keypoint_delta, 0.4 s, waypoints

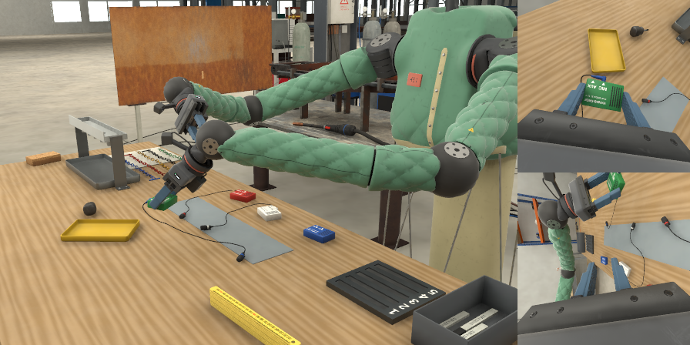R -159 310 1353, 40 49 -78, -49 83 27, 28. L -234 408 1137, -65 72 23, 35 1 94, 64. Camera 1369, -1 29 96, 100 2 0

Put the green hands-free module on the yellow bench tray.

R499500500501500501501500501 L397541554482514449530515459
